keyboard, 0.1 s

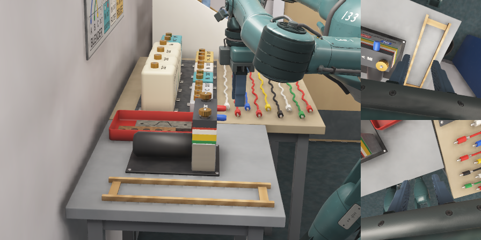R 190 425 1597, 0 100 -1, 20 1 98, 42. L 134 404 1248, 0 100 0, 4 0 -100, 42. Base. Camera 626, 1 35 94, 100 -1 0

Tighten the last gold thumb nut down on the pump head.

esc
